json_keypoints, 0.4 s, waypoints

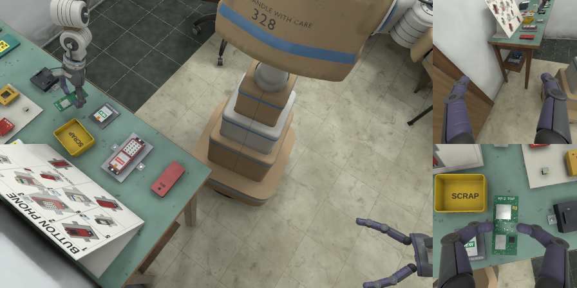R 417 -565 59, 40 -18 -90, -41 -91 0, 37, tips 0 -27 131, 0 27 131. L 520 387 213, 30 -84 -45, -95 -26 -15, 126, tips 0 75 146, 0 -74 147. Base. Camera 741 45 951, -40 -11 -91, -41 91 7
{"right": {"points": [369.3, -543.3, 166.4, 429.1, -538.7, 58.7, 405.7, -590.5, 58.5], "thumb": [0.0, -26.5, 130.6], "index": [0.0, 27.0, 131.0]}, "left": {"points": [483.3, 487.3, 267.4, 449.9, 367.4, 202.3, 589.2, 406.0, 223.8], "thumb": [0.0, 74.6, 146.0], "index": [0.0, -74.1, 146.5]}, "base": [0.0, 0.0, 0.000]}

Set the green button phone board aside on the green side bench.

{"right": {"points": [360.6, -570.4, 121.4, 417.5, -574.9, 13.8, 399.1, -612.4, 13.7], "thumb": [0.0, -19.4, 127.5], "index": [0.0, 15.2, 126.5]}, "left": {"points": [483.4, 487.1, 267.3, 450.1, 367.2, 202.1, 589.3, 405.8, 223.8]}, "base": [0.1, -0.1, 0.000]}
